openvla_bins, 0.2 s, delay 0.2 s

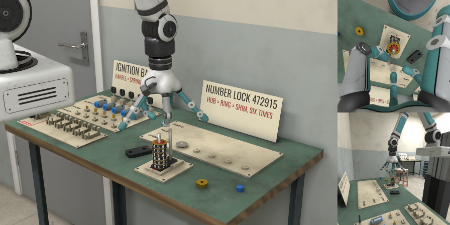R -18 25 1241, 2 94 35, -25 -33 91, 43, tips 0 -29 133, 112 -36 130, 17 24 132, -18 24 132, -109 -36 133. Base. Camera 593, -1 -94 -35

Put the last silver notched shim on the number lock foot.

136 119 150 128 188 151 69 128 128 128 129 128 128 128 128 128 128 128 128 128 128 128 128 128 128
